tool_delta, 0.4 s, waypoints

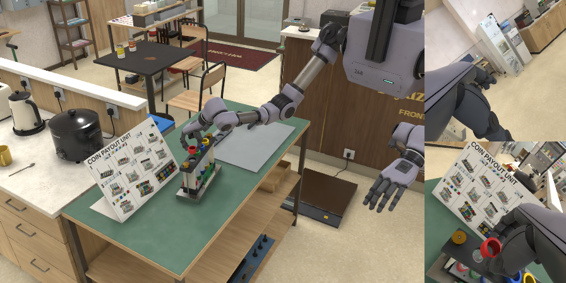R -106 871 1330, 0 100 -1, -93 0 37, 30, tips 14 23 124, 22 69 125, 5 68 125, -12 42 56, -28 40 51. L 468 749 844, -28 94 -18, 72 33 61, 96, tips 15 12 123, 26 -105 124, 5 -106 125, -16 -106 122, -40 -102 103. Base. Camera 1116, -1 53 84, 100 3 0

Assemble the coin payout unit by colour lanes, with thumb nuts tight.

R501501522500501501485t501514497i499492498m500495499r500499501l500500500 L500500500 B500500500
